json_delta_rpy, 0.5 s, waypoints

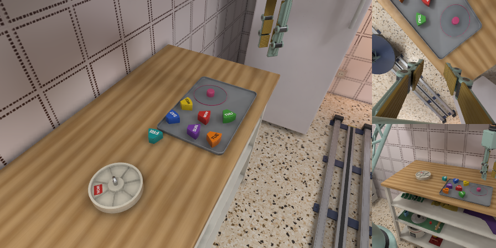R 639 -363 239, -1 -1 -100, 67 -74 0, 54. Camera 508 444 611, 34 -64 -69, -88 -48 1

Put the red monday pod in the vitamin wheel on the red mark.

{"arm": {"position": {"x": 77.7, "y": 132.1, "z": -84.3}, "rotation": {"roll": 0.6, "pitch": -0.9, "yaw": 34.4}}}
